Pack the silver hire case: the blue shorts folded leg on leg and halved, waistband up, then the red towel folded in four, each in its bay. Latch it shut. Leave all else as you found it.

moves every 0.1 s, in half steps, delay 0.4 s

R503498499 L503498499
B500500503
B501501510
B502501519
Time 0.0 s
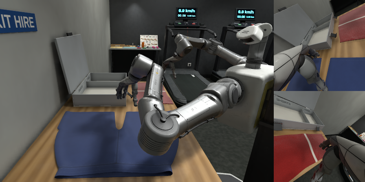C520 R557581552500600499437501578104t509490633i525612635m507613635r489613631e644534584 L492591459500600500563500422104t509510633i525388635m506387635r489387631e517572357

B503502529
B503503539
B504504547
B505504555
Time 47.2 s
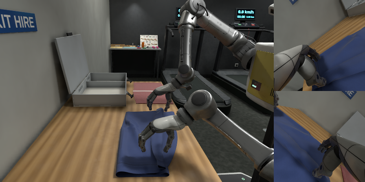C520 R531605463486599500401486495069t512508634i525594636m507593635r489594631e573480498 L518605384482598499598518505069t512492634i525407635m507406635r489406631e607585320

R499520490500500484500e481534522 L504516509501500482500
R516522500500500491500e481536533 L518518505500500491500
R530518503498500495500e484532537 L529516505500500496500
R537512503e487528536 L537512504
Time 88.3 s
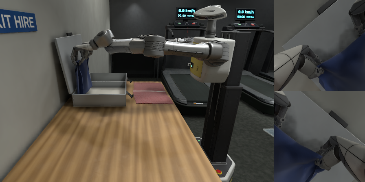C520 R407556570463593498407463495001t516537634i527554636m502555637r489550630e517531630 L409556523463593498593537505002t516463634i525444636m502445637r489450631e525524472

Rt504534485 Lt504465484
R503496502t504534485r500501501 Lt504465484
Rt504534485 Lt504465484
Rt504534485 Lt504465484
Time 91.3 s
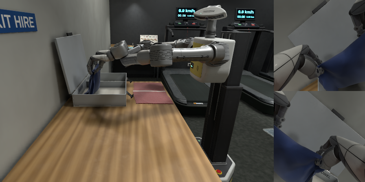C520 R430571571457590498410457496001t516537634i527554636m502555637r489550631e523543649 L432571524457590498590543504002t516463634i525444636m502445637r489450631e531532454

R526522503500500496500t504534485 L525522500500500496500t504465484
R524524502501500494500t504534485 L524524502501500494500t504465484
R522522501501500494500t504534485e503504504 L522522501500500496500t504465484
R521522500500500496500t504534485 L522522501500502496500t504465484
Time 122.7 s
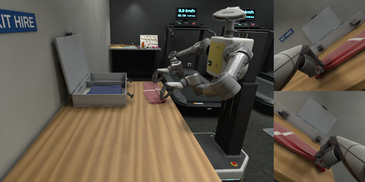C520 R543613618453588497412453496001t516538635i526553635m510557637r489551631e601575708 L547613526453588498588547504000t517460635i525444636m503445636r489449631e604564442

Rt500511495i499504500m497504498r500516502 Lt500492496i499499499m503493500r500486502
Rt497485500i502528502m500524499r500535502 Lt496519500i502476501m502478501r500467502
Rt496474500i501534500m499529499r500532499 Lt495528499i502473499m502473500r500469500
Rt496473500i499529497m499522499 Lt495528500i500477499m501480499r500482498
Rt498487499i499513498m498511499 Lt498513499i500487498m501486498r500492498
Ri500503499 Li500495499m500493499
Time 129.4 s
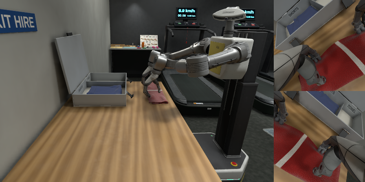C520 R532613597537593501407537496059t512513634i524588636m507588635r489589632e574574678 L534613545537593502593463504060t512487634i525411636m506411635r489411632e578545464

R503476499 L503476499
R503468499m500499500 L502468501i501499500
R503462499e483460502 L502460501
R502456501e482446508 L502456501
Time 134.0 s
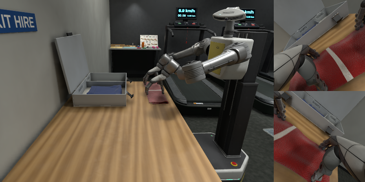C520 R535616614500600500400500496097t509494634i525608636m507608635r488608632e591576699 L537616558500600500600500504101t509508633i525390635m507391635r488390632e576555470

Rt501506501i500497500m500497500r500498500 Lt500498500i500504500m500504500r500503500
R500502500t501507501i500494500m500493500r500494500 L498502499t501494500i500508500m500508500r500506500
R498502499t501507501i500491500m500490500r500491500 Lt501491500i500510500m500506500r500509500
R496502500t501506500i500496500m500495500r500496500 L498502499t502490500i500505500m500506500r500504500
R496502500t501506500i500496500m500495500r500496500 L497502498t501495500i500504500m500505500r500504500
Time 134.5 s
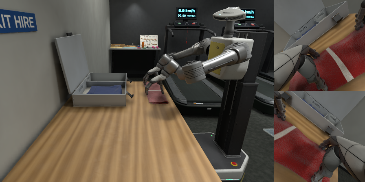C520 R535616614500600500400500496098t509493633i525608636m507608635r488608632e591576698 L537616558500600500600500504100t509507634i525390635m507391635r488390632e576555470

R496502500t501506500i500497500 L497502498t500499500i500501500m500501500r500504500
Rt500509501i499496500m500497500r500495500 L497502498t501486501i499509501m500504501r500507500
R498502499t501521500i499489500m500493500r500494500 L497502498t501474500i499514500m500507500r500506500
R498502499t502528499i499485500m500491500r500494500 L498502499t501473499i499515500m500508500
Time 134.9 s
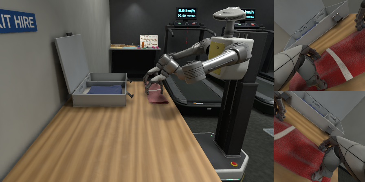C520 R535616614500600500400500496084t510499633i525600636m507600635r488601632e591576698 L536616558500600500600500504084t510500634i525400635m507398635r489398632e576555470

Rt501519499i500489500r500494500 L498504499t500484498i500510499m500508499r500505500
R500504500t500510498i500492499m500492499r500493500 Lt500493499i500509499m500510500r500507500
Rt499503499i500494499m500491499r500491500 Lt499499499m500509500r500510500
Rt499500500m500493500r500490500 Lt499501500r500510500
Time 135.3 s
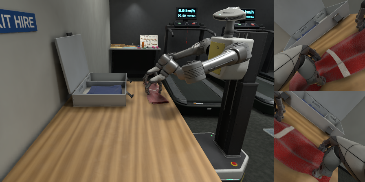C520 R534616614500600500400500496064t512512634i524592636m507594635r489594632e590576698 L535616557500600500600500504059t513483634i524411636m507405635r489406632e576555470

Rt499498501i500498500r500491500 Lt499502500m500504500r500510500
Rt499498501m500498501r500493499 Lr500507500
Lt499502501r500505500
Rm500498500r500497500 Lt499503501
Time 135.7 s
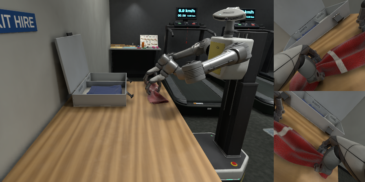C520 R533616614500600500400500496040t515525633i524581635m507582634r489584632e590576698 L535616558500600500600500504040t515474633i524420635m507416635r489415632e576555470

Ri500499500
Rt499496501i500501501m500501501r500501501 Lt499504501i501499501m500499501r500498500
Rt498489501i501508501m500509501r500511501 Lt498511501i501491501m500492501r500489501
Rt497481501i501516501m500517501r500519500 Lt497519500i500482501m500484501r500481501
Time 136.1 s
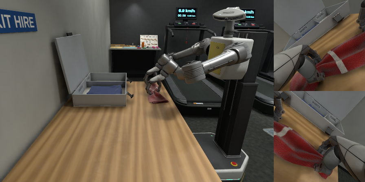C520 R533616614500600500400500496039t514525633i524580635m507580635r489576631e590576698 L535616558500600501600500504040t514476634i524421635m507418635r489424632e576555470

Rt497480500i500517500m500518500r500515500 Lt497520500i500481500m500483500
Rt497482499i500513499m500514499r500514499 Lt497517499i500485499m500486500r500486499
Rt498487499i500508499m500510499 Lt498512499i500491499m500491500
Rt499491499i500505499 Li500495499m500494500r500495499
Rt499494499 Lt499505499
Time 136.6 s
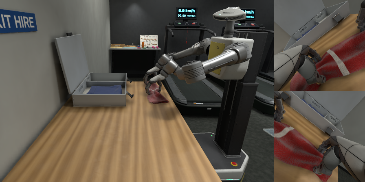C520 R533616614500600500400500496062t512513635i525592636m507591636r489590632e590576698 L535616558500600501600500504065t512489634i525407636m507407636r489409633e576555470

R503502499t500504500i500498500m500498500r500498500 Lt500495501i500503501m500501500r500502500
Rt501515501i500492501m500495500r500496500 Lt501483501i499510501m500506500r500504500
Rt501523500i499487501m500492500 Lt501473500i499515501m500509500
Rt501522500i499488501m500492501r500497500 Lt501473499i499514501m500509500
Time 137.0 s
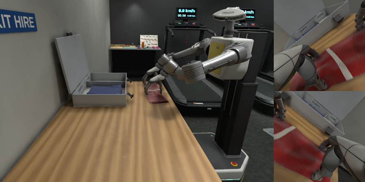C520 R533616614500600500400500496088t510499634i525603635m507603635r489600631e590576698 L535616558500600500600500504090t510502634i525396635m507396635r489399632e576555471

Rt500512499i500492500m500493500r500495500 Lt500484498i500510500m500509500r500504500
Rt500505499i500494499m500493500r500492500 L503502499t500493499i500509499m500510500r500507500
Rt499502500m500494500r500490500 Lt499499500i500508499m500509500r500510500
Rt499501500i500497499m500495500r500491500 Lt499501500m500508500r500510500
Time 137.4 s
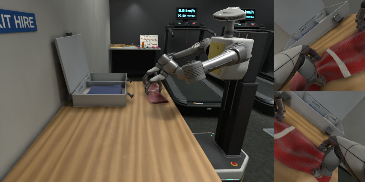C520 R534616614500600500400500496066t512513634i524593636m507597635r489596631e590576698 L535616558500600500600500504063t513484635i524407636m507403635r489403632e576555470

Ri500498500m500496500r500494500 L503504499t499501500i501504500m500506500r500511500
Rr500496500 Lt499502500r500510500
Rt499500500 L503502499m500503500
Rr500498500 Lr500504500
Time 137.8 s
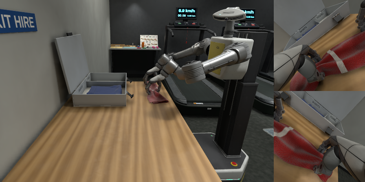C520 R533616614500600500400500496052t513519634i524587635m507589635r489586631e590576698 L535616558500600500600500504043t515474634i524417635m507414635r489412632e576555471

Rm500499500
Rt500499500 Lt500502500r500502500
Rr500499500
hold
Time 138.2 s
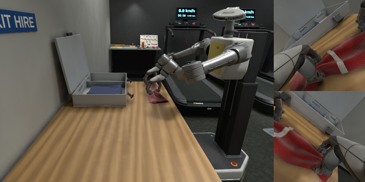C520 R533616614500600500400500496050t513519634i524585635m507586635r489581631e590576698 L535616558500600500600500504040t514476633i525419635m507419635r489423632e576555471

hold
Rt499498501i500501501m500501501r500502500 Lt499503501i500498500m500499500r500498500
Rt498491501i501508501m500508501r500510501 Lt498512501i500490501m500490501r500487501
Rt497483500i500515500m500515500r500517501 Lt497521501i500481501m500481501r500480501
Rt497482500i500515500m500515500r500517500 Lt497522500i500480500m500480500r500477499
Rt498485499i500511499m500512500r500513499 Lt497518499i500484498m500484499r500485499
Rt498489499i500507499m500508500 Lt498512498i500490498m500490499r500492499
Lt499508498m500494499
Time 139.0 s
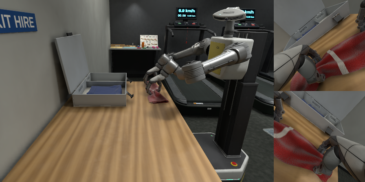C520 R533616614500600500400500496059t513515634i525590636m507590636r489587632e590575698 L535616558500600501600500504054t513483634i525413636m507413636r489416633e576555471

Rt499495499 Lt499503499i500501500m500498500
Rt500505501i500497501m500499500r500498500 Lt500493501i500506501m500504500r500504500
Rt501515501i500491501m500495500r500496500 L502500497t500487502i500509502m500506501r500505500
R503500499t501524501i500487501m500493500 Lt501485502i500509501m500507501
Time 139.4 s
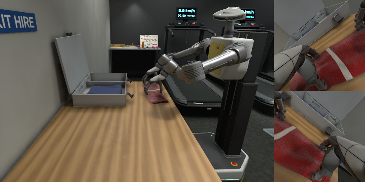C520 R533616614500600500400500496091t510497634i525605635m507605635r489603632e590576698 L535616558500600500600500504094t510504633i525393635m507394635r489397632e575555471

Rt501524500i499488501m500492500 Lt500491501i500505501r500503500
Rt500514499i500492500m500493500r500495500 Lt499497500i500502500r500503500
Rt499506499i500494499m500493500r500492500 L501500498t499500500r500503500
R500500500t499502499i500495499m500493500r500490500 Lt499502500i500499500
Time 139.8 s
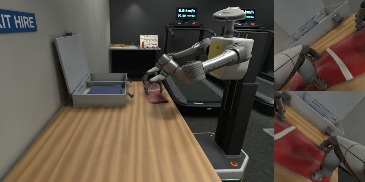C520 R533616614500600500400500496082t511503634i525600636m507603635r489600632e590576698 L535616558500600500600500504084t511498634i525399636m507397635r489401632e576555470

Rt499501499i500495499m500494500r500490500
Rt499501500m500495500r500491500 Lt499502499i500499499
Rm500496500r500494500 L503500499t499502499i500499499
Rr500496500
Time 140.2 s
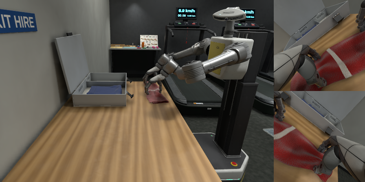C520 R533616614500600500400500496056t513519634i524589636m507593635r489593632e590575698 L535616557500600500600500504078t511495635i525402636m507400636r489404632e576555470

R503498499t499500500i500499500m500498500r500497500 Li500501500m500501500r500502500
hold
Ri500499500r500498500
Rm500499500
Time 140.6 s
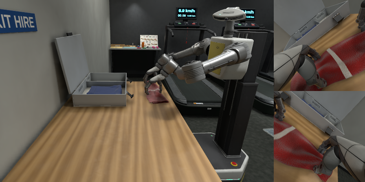C520 R533616614500600500400500496051t513519634i524585635m507587635r489583632e590575698 L535616557500600500600500504080t511496634i525401635m507400636r489404632e576555470

hold
hold
Ri500499500r500499500
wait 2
Rt500498500i500501500m500501500r500502500
R501498498t499492501i501507501m500507501r500510500
Rt498485500i501514500m500513500r500519500
Rt497484500i500514500m500514500r500519500
Rt498487499
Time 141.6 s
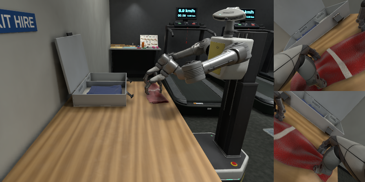C520 R533616614500600500400500496049t513519634i524584635m507585635r489579632e590575698 L535616557500600500600500504080t511497634i525402635m507400635r489406632e576555470

Rt499492499
Rt499495499
hold
Rt500499500
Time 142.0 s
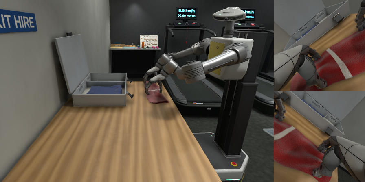C520 R533616614500600500400500496075t511506634i525597635m507597635r489597632e590575698 L535616557500600500600500504080t511497634i525402635m507400635r489406632e576555470

hold
Rt500501500
Rt500502500
hold
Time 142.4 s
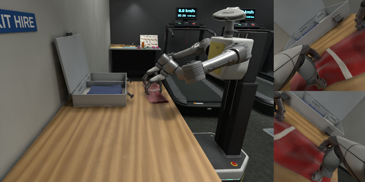C520 R533616614500600500400500496085t510499633i525600635m507601635r489602632e590575698 L535616557500600500600500504080t511497634i525402635m507400635r489406632e576555470

Rt500502500
Rt500502500
hold
Rt500502501
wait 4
R501498498500500496500t500502500i500498500m500499500r500498500 L500498500500498496500
R498496499500500488500t500507500i500496500m500498500r500495500 L498496499500498488500i500499500r500497500
R496494500501500482500t500509501i500494501m500496500r500494500 L498494499501500482500r500494500
R496492500501500478500t500506500i500495500r500494500 L497490498501500478500r500494500
R497490498502500476500t499502500i500497500m500497500r500495500 L496490500500500475500i500499500
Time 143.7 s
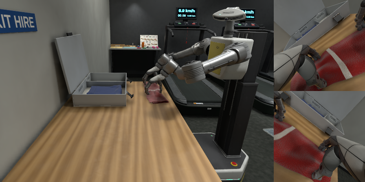C520 R533616614501600500400501496083t510501634i525600635m507601635r489601632e590575698 L535616557501600500600499504080t511497634i525402635m507400635r489406632e576555470

R494488499501500473500t499499499 L494490499501500473500m499500500
R494488499500500475500m500497500r500497500 L494490499502500476500
R494490499501500478500i500499500r500497500 L494490499501500478500
R496492500502500480500t499495500i500506500m500503500r500508500 L497492498500500479500
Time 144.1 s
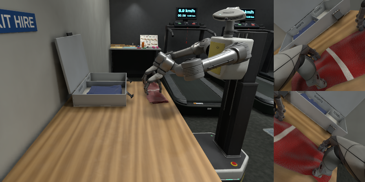C520 R533615614515599501401515496070t512509635i525594636m507597635r489594632e587572697 L534614557515599501599485505080t511497634i525401635m507400635r489400632e574552471

R497492501501500487500t499493500i500509500m500507500r500511500 L498494499502500485500
R500490500499500493500i500509499 L500494500
R501488498501500498500i500507499 L503490499
R503480499501500503500 L503478499499500502500
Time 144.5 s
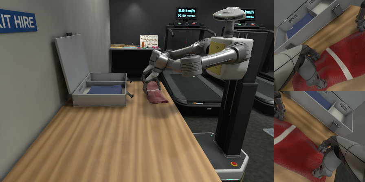C520 R532613614533594501406533496070t512508634i525594636m507595635r489591632e582568693 L533612557532595501594468504081t511497634i525400635m506400635r489400632e573548473

R505468498500500509500i500499500 L504466500499500506500e498478499
R507456499499500513500i500496500m500499500 L507456499499500513500e500476496
R509450500500500516500 L507452499499500518500e502476492
R507450499499500518500 L507450499499500518500
